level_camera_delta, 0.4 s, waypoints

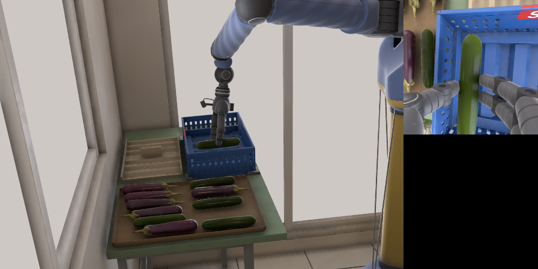R 12 785 1831, -15 96 -23, -9 22 97, 29, tips 0 -29 176, 15 22 178, -15 24 178. Base. Camera 1765, -3 38 92, 100 7 0

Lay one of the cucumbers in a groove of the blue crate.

R499521504503500501485t500506498i500495498m500494498 B500500500
